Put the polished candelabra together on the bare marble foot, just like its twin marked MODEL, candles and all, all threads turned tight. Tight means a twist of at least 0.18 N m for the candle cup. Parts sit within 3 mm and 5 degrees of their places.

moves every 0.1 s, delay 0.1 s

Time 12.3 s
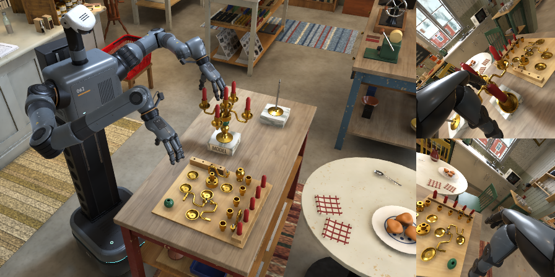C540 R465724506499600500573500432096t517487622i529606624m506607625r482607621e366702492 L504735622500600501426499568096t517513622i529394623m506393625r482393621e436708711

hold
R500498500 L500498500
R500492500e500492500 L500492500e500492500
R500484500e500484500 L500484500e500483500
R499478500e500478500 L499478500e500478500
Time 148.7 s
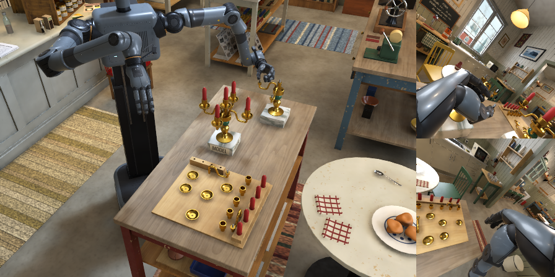C540 R442697545499600500531500405096t517487622i529606623m506607625r482607621e349674580 L575749680453523415415514551021t517471623i525433625m506434624r487459566e529676710

L508491493513523489500
L507491493512523488500
L506492493511523488500
L506492492509523487500
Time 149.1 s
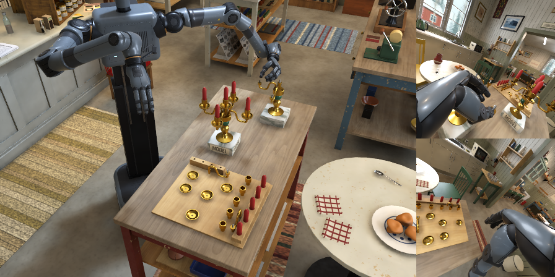C540 R442697545499600500531500405096t517487622i529606623m506607625r482607621e349674580 L578746678433548443440512579023t517472624i525433625m506434625r487460567e530675709

L505491492508523486500
L505491493507523485500
L504491493506523485500
L504492493504523484500
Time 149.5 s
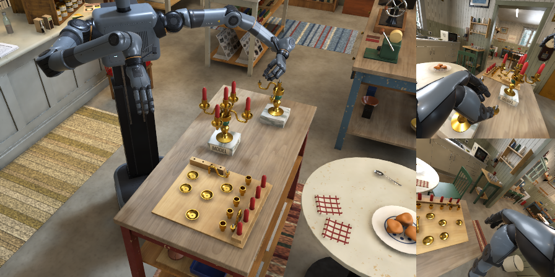C540 R442697545499600500531500405096t517487622i529606623m506607625r482607621e349674580 L580743676431568475474510596023t517472624i525433625m506434625r487460567e531678705

L504492493502523484500
L503492493501523484500
L503491494500523483500
L503491494499523483500
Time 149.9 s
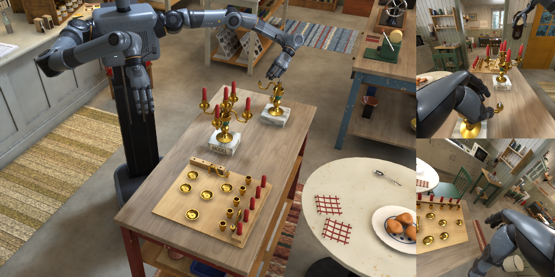C540 R442697545499600500531500405096t517487622i529606623m506607625r482607621e349674580 L582740673446584500512507599023t517472624i525433625m506434625r487460567e531677701

L502492495497523484500
L501493495496523485500
L502492496494523485500
L502492496493523485500
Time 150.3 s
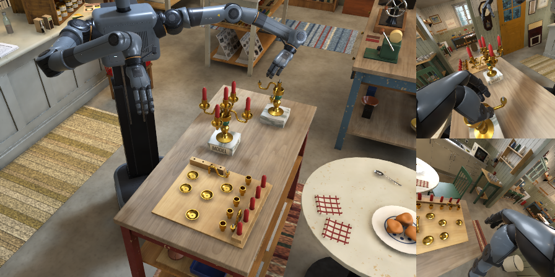C540 R442697545499600500531500405096t517487622i529606623m506607625r482607621e349674580 L584737672471595511547503588023t517472624i525433625m506434625r487460567e531670700

L503493496492523486500
L503493496491522487500
L504492496492518490500
L504492496494514494500
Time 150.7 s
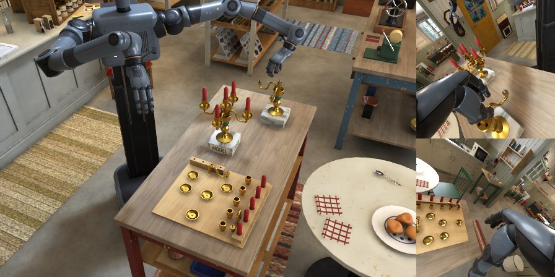C540 R442697545499600500531500405096t517487622i529606623m506607625r482607621e349674580 L586734670496600506574499567023t517472624i525433625m506434625r487460567e530664703

L503495498497507497500
L501498499499502499500
L500500500
hold
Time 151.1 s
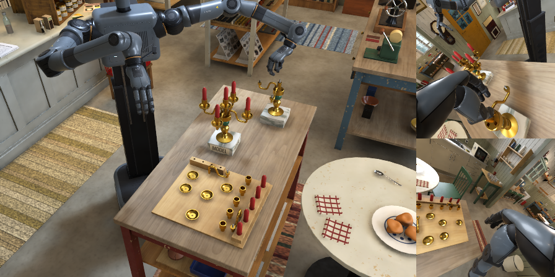C540 R442697545499600500531500405096t517487622i529606623m506607625r482607621e349674580 L588732668503600500582498557023t517472624i525433625m506434625r487460567e529663703

B500500499
B502500493
B507500481
L500500498 B512500466
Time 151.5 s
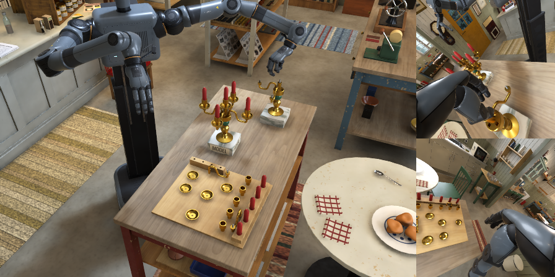C540 R441696544499600500530500405096t517487622i529606623m506607625r482607621e349674580 L588732666502600500583498556023t517472624i525433625m506434625r487460567e530663702

R498502496 L499500495 B516499452
L498499494 B519499441
B522499434
R498500499 L498499499 B524498429
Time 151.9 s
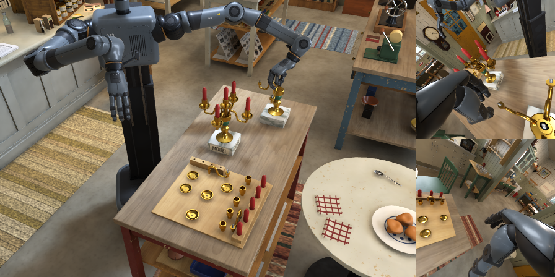C540 R420697532499600500516500401096t517487622i529606623m506607625r482607621e336674581 L584732630502600500590498543023t517472624i525433625m506434625r487460567e532663679

L499499500 B526498425
R499499501 B526498424
B525498428
B524498431
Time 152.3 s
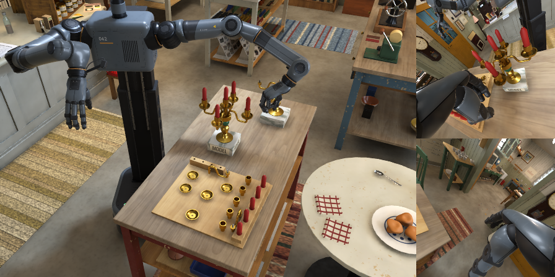C540 R386697521499600501493500400096t517487622i529606623m506607625r482607621e316674587 L568732580502600499598498521023t517472624i525433625m506434625r487460567e528663639

B522498439
L500499502 B518499449
R501499502 L501500503 B514499461
L503500504 B510499473
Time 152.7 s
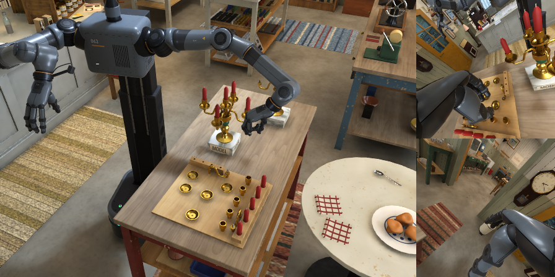C540 R358697517500600501476501403096t517487622i529606623m506607625r482607621e300674596 L547732543502600499600498504023t517472624i525433625m506434625r487460567e518663606

B506500485
R503499502 L503500503
R503499501
hold
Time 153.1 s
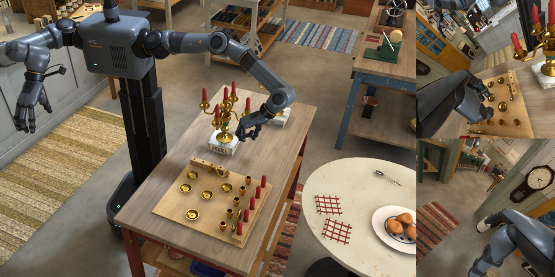C540 R352697517500600501472501404096t517487622i529606623m506607625r482607621e296674599 L542732536502600499600498500023t517472624i525433625m506434625r487460567e514663597

hold
hold
hold
L494505502500503500500
